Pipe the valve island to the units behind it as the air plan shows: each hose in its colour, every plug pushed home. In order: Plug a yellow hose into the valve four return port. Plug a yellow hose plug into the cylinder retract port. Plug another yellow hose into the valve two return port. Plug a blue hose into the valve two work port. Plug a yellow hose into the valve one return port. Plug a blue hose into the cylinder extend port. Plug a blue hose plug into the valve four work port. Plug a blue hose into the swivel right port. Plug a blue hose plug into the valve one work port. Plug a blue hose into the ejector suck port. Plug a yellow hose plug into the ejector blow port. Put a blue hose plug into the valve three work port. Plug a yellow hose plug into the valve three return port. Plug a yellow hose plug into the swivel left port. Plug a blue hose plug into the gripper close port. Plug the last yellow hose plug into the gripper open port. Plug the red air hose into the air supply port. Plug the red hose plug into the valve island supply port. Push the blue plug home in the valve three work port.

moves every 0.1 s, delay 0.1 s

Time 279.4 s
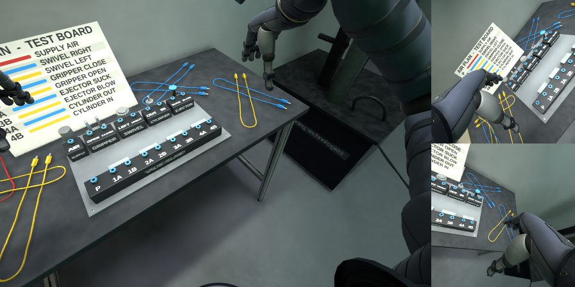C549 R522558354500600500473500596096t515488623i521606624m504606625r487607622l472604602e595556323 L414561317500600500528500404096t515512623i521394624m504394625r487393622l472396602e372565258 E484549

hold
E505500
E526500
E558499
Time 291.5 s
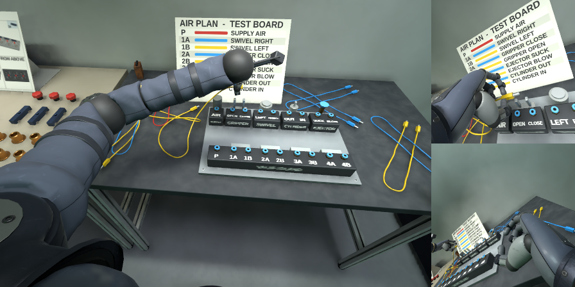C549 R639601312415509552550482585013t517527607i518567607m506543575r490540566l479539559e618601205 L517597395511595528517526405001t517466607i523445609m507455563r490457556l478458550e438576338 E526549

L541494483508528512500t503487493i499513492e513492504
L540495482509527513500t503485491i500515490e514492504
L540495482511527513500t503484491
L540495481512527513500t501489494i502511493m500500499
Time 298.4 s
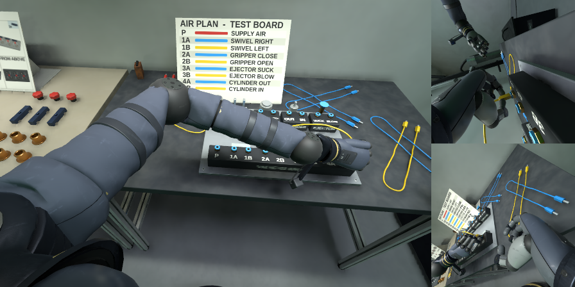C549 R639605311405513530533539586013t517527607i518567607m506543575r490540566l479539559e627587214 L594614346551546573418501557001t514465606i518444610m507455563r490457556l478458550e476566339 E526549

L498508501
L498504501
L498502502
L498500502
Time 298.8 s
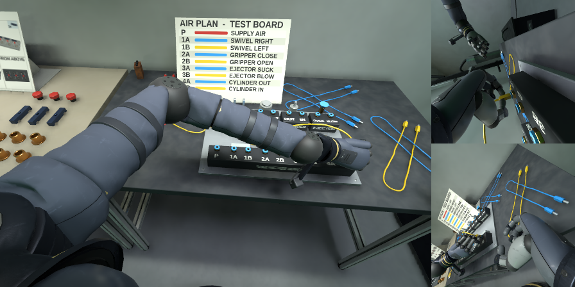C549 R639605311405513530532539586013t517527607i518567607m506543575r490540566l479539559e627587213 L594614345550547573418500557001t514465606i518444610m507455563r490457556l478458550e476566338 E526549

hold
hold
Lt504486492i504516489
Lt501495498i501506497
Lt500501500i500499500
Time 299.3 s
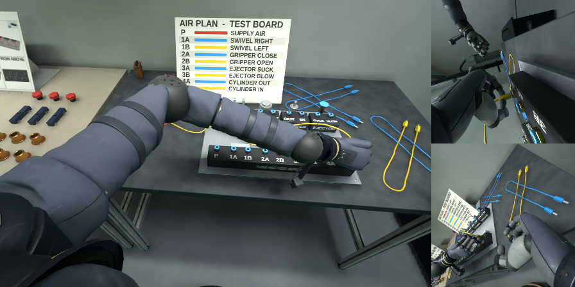C549 R639605311405513530532539586013t517527607i518567607m506543575r490540566l479539559e627587213 L594614345550547572418500557001t514465607i518444610m507455563r490457556l478458550e476565338 E526549

Lt500502500i500498500
Lt500504500i500497499
R500500501 Lt500505500i500496500
Lt501508501i499488498m500501505r500502504l501502504
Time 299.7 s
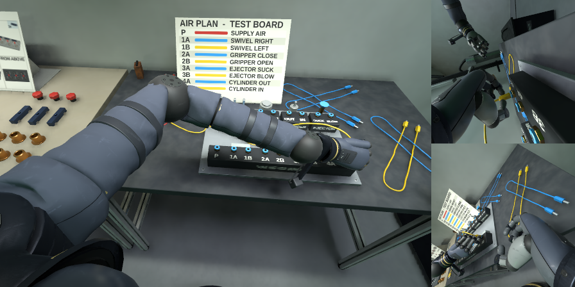C549 R639605311405513530533539586013t517527607i518567607m506543575r490540566l479539559e627587213 L593614345550548573418500557004t515468606i518442610m507455563r490457556l478458550e476565338 E526549

Lt502504500i499489498m500501506r500501503l500501503
Lt502501500i499494498m500500506r500502506l501502506
Li500500499m500500506r500501503l500501503
L499499498t501499500i500503500m500500505l501502503
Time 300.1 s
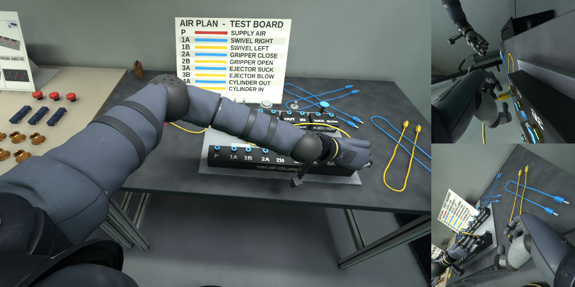C549 R639605311405513530532540586013t517527607i518567607m506543575r490540566l479539559e627587213 L593614346550548573417500556015t516474607i517431608m507456569r490458559l478460554e476565338 E526549

L496494494r500500502l501501503
L492488490500499500500l501500502
L486480486499497500500m499500501r500500502
L480472485497494501500r500500502l500499501e491477505
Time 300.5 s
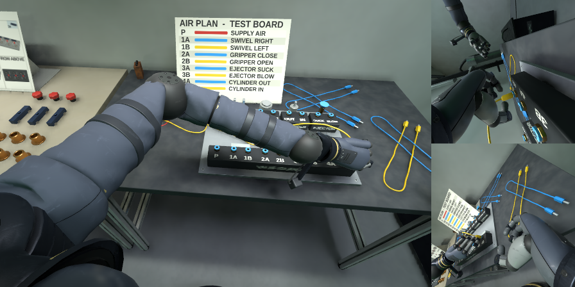C549 R639605311405513530532540586013t517527607i518567607m506543575r490540566l479539559e627587213 L592612343549548573417500556013t517473607i517433608m507456573r490459563l479462558e474563339 E526549

L471465492493486502500e487467506
Re499501500 L463462501490478503500l500500501e485467505
Re501497499 L456468509488474504500r500501501e481473504
L451475514486472503500e479480503
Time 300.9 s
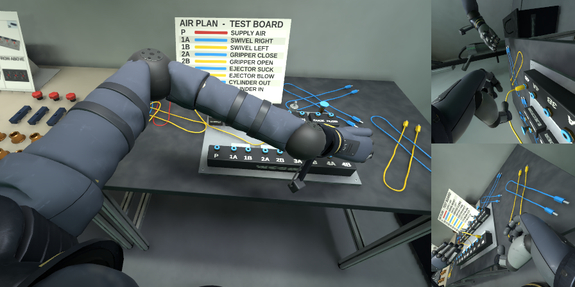C549 R639605311405513530532539586013t517527607i518567607m506543575r490540566l479539559e627588213 L579598340534555576408502539013t517473607i517433608m506456574r490459565l478461559e468552341 E526549

L448483517486471501500e475488503
L446487518486471499500e469490503
L444489519486471498500
L444490519486471497500
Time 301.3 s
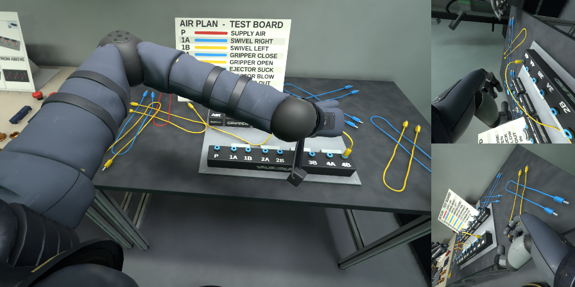C549 R639605311405513530533540586013t517527607i518567607m506543575r490540566l479539559e627587213 L556591346503571570400505499013t517473607i517433608m506456574r490460566l478461559e457546343 E526549

L444491519487471495500
L443492520487471493500e459498496
L443492520488471492500
L443492520489471491500
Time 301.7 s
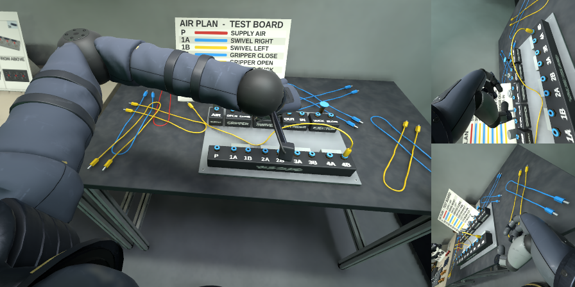C549 R639605311405513530532539586013t517527607i518567607m506543575r490540566l479539559e627587213 L531587354483584551410508457013t517473607i517433608m506456574r490460566l478461559e440545342 E526549

L443493519490471490500
L443493519492472489500e456503485
L443493519493472488500e454501481
L442493519494472487500e454502477
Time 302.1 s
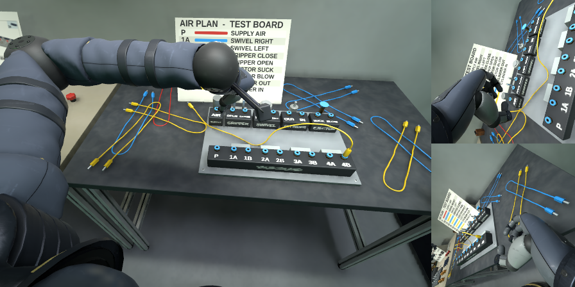C549 R639606311405513530532539586013t517527607i518567607m506543575r490540566l479539559e627587213 L507585361480593530437512423013t517473607i517433608m506456574r490460566l478461559e420547337 E526549

L442495518496472487500e457506475
L443495517498473487500e458504472
L446500514499476488500
L452503512500479490500
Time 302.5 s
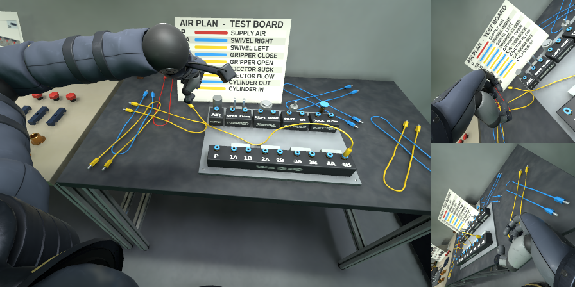C549 R639605311405513530533539586013t517527607i518567607m506543575r490540566l479539559e627587213 L482582368490598518476515404013t517473607i517433608m506456574r490460566l478461559e401548326 E526549

L461506509500483492500
L469507507501488494500
L478506505501492496500
L485505502500495498500
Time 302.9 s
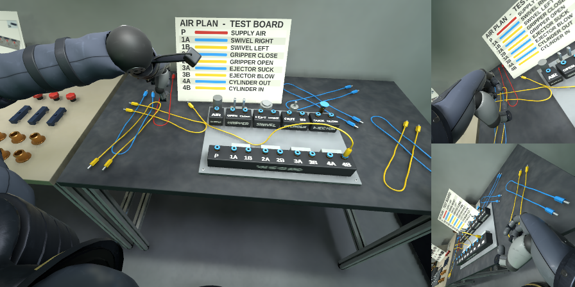C549 R639605311405513530532539586013t517527607i518567607m506543575r490540566l479539559e627587213 L465584372499599516504517401013t517473607i517433608m506456574r490460566l478461559e389550315 E526549

L493502501500497499500
hold
L500500500
hold
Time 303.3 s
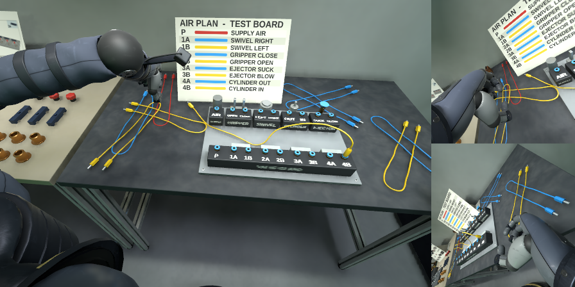C549 R639605311405513530533539586013t517527607i518567607m506543575r490540566l479539559e627587213 L461585373500599517509516402013t517473607i517433608m506456574r490460566l478461559e387550312 E526549

L500500500
L501500503500496499500
L503500506500492498500
L505502509499488497500
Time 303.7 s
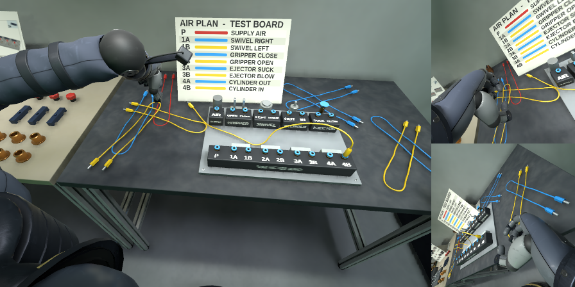C549 R639605311405513530533539586013t517527607i518567607m506543575r490540566l479539559e628587213 L461585374501599517513516402013t517473607i517433608m506456574r490460566l478461559e388551313 E526549

L506505512499484496500
L508511517500479495500
L510517521500475494500e528502527
L512522524500473493500
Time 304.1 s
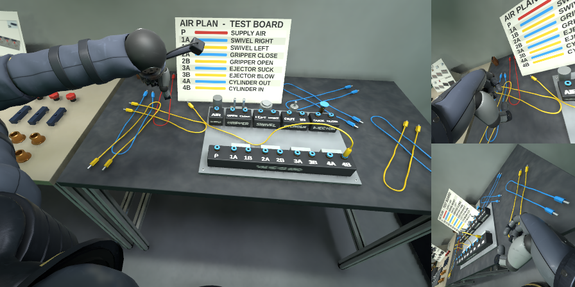C549 R639605311405513530533539586013t517527607i518567607m506543575r490540566l479539559e627587213 L464589380503599516540514409013t517473607i517433608m506456574r490460566l478461559e395551321 E526549

L512523524501472493500
L512525524502472493500
L512524524504471493500
L512523523504471494500
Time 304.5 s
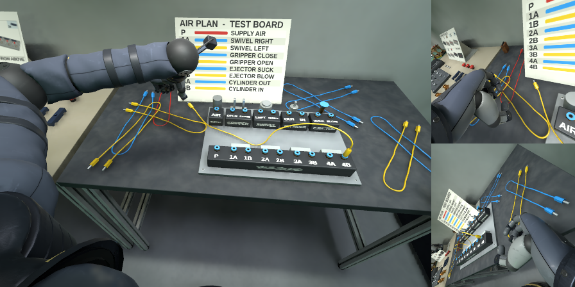C549 R639605311405513530533540586013t517527607i518567607m506543575r490540566l479539559e627587213 L470599390506598520574509434013t517473607i517433608m506456574r490460566l478461559e409555331 E526549

L512523522505472494500e538511516
L512523522506473494500
L511523521506473495500
L510522519505476496500
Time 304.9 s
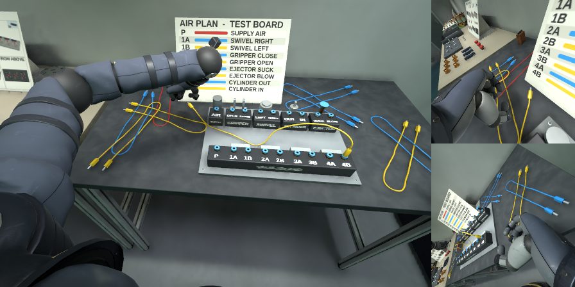C549 R639605311405513530533540586013t517527607i518567607m506543575r490540566l479539559e627587213 L475609401505595529595504471013t517473607i517433608m506456574r490460566l478461559e425560338 E526549

L510521517505479497500
L508520514504483498500
L507520511503487499500
L505516509503491499500
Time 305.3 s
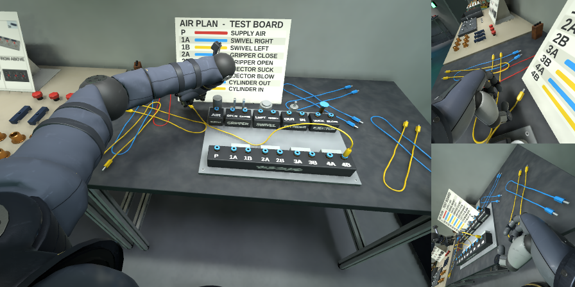C549 R639605311405513530533540586013t517527607i518567607m506543575r490540566l479539559e627587213 L478618408499594535600501500013t517473607i517433608m506456574r490460566l478461559e441567341 E526549

L503511505502494499500
L501506502
L500501501501499500500
hold
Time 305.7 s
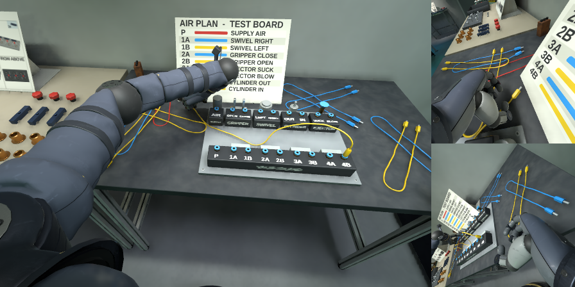C549 R639605311405513530533540586013t517527607i518567607m506543575r490540566l479539559e627587213 L479623410497593537600500508013t517473607i517433608m506456574r490460566l478461559e448570341 E526549

hold
L500500500
hold
L498502502
L496505507
L495510511
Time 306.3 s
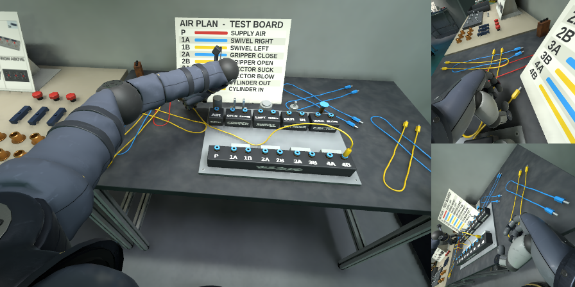C549 R639605311405513530533539586013t517527607i518567607m506543575r490540566l479539559e627587213 L479623410496592538600500508013t517473607i517433608m506456574r490460566l478461559e448570341 E526549

L493513514499501499500
L493514514
L494515511
L497515506
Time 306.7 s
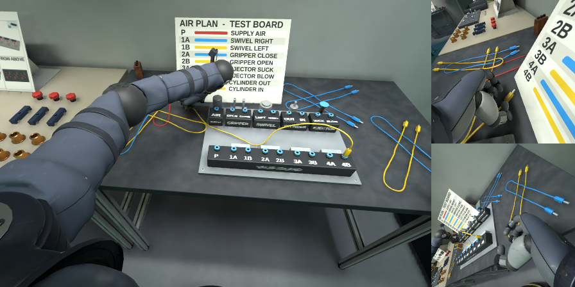C549 R639605311405513530533539586013t517527607i518567607m506543575r490540566l479539559e627587213 L477628416498593537600500507013t517473607i517433608m506456574r490460566l478461559e451571341 E526549

L498513503
L500510501
L499508500
L499506500
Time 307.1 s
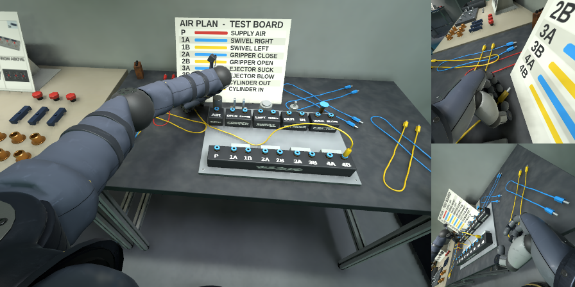C549 R639605311405513530533540586013t517527607i518567607m506543575r490540566l479539559e627587213 L476634418498593537600500507013t517473607i517433608m506456574r490460566l478461559e454574340 E526549

hold
hold
hold
L500501500t500495500i500505500
hold
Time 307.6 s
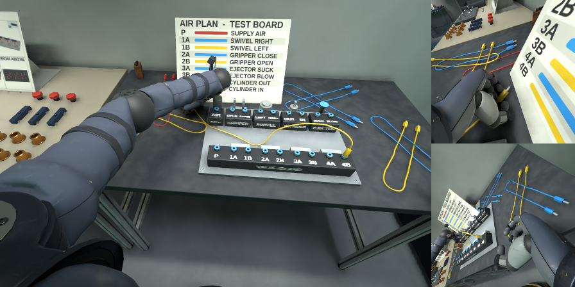C549 R639605311405513530533539586013t517527607i518567607m506543575r490540566l479539559e627587213 L476635418498593537600500507012t517472606i517434608m506456574r490460566l478461559e455574340 E526549

Li501505500
Li501505500
Li501505500
Lt500500499i500503499
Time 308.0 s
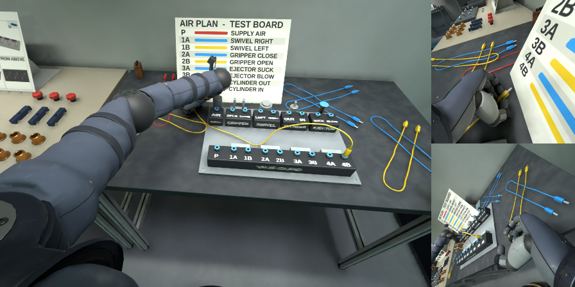C549 R639605311405513530533539586013t517527607i518567607m506543575r490540566l479539559e627587213 L476635418498593537600500507005t518468606i518439608m506456574r490460566l478461559e455574340 E526549

Lt501493496i501507495m500500498r500500498l501499498
Lt502486492i503513491m501500497r500500497
Ll501500497
Lt501491497i499509497m500500497r500500497l501500498
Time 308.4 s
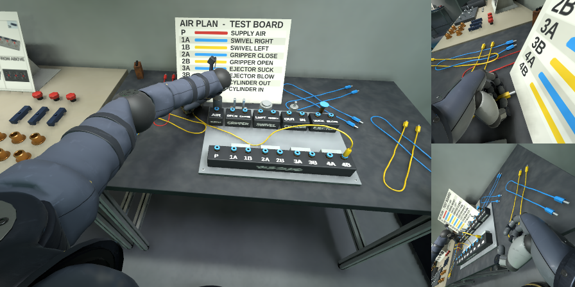C549 R639605311405513530532539586013t517527607i518567607m506543575r490540566l479539559e627587213 L476635418498593537600500507001t518466604i524443606m506456572r490460564l479460558e455574340 E526549

Lt502490496i494508497m500500497r500500497l501500498
Lt503489495i495510496m500500497l500500498
Lt503487493i501513492m500500497r500500497l500500498
Lt503485491i503515491m500500497l500500498e500497501
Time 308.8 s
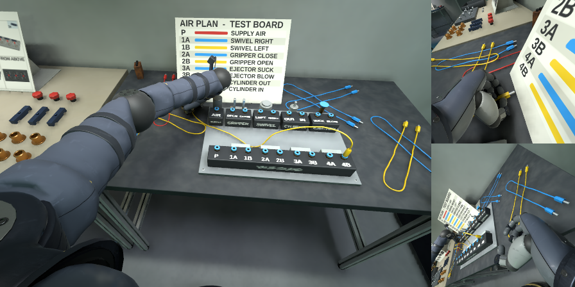C549 R639605311405513530533539586013t517527607i518567607m506543575r490540566l479539559e627587213 L476635418498593537600500507000t518465605i518442607m507456568r490460561l479460555e455574340 E526549

L500499499m500500497r500499497l500499498
L500497500m500500497l500499498
L500493500t502488494i502513493r500499498l500499498
L500489500t502492496i502509495m500499498r500499498l500499498
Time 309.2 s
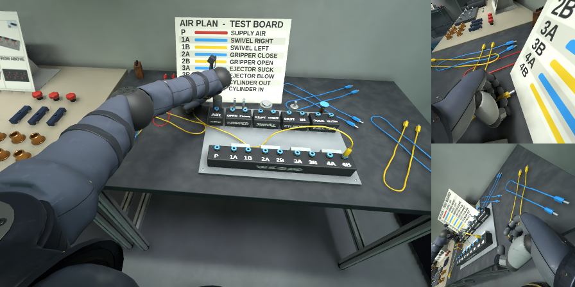C549 R639605311405513530533540586013t517527607i518567607m506543575r490540566l479539559e627587213 L476634418498593537600500507000t518465605i519443607m506456564r490459557l478459552e454573340 E526549

L501484500t501495497i499506496m500499498
L503479499i496506496r500499499l500499499
L505470499500501500500r500498500
L506460499499502500500i501505497
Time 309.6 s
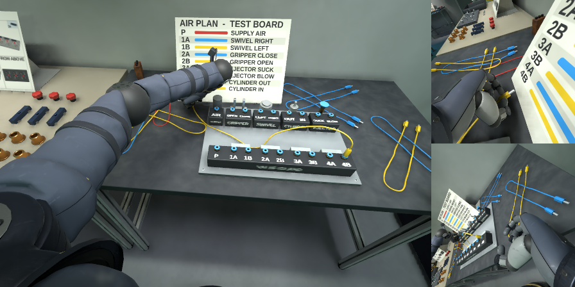C549 R639605311405513530533539586013t517527607i518567607m506543575r490540566l479539559e627587213 L477626417498593537600500507001t519465606i519443607m506455562r490458556l478458551e453570341 E526549

L507449498499502500500
L511443497498505500500e497472504
L518443496495513500500t501493496i501507496m500500501e499469504
L523449495491520501500t501494497i501506497e501471502
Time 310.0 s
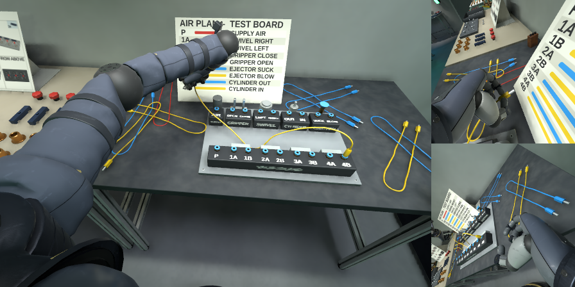C549 R639605311405513530532539586013t517527607i518567607m506543575r490540566l479539559e627587213 L481604416500594535600500500001t519465605i519443607m506455562r490457556l478458550e451561342 E526549

L526459495489525502500e503476501
L528469495489528503500e505479500
L528477495489529504500t500492497i501508497e506484499
L528482495489529505500
